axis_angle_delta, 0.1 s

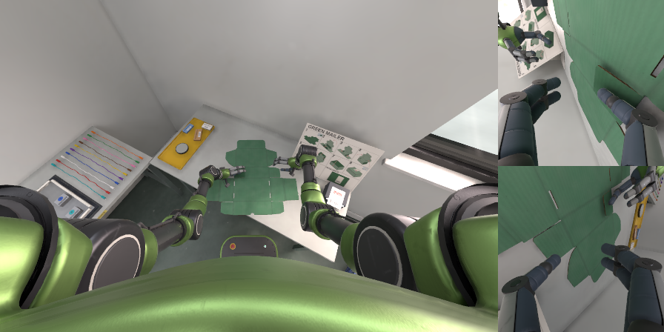R 569 -186 93, 22 67 -71, 22 67 71, 60, tips 0 -39 146, 12 38 146, -12 38 146. L 558 49 50, 34 -87 -36, 12 42 -90, 54, tips 0 33 145, 12 -38 146, -12 -38 146. Base. Head 0 62. Camera 95 0 992, 47 0 -88, 0 -100 0

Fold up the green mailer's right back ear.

right position: 0.4 -1.2 -3.9; gripper: 6.0; thumb: 0.0 -0.1 0.0; index: 0.0 0.0 0.0; middle: 0.0 0.0 0.0
left position: -0.2 -0.2 -0.6; rotation: -0.81 0.47 -0.34 0.7; gripper: 7.8; thumb: 0.0 2.4 0.1; index: 0.0 0.0 0.0; middle: 0.0 0.0 0.0
base: 0.0 0.0 0.0
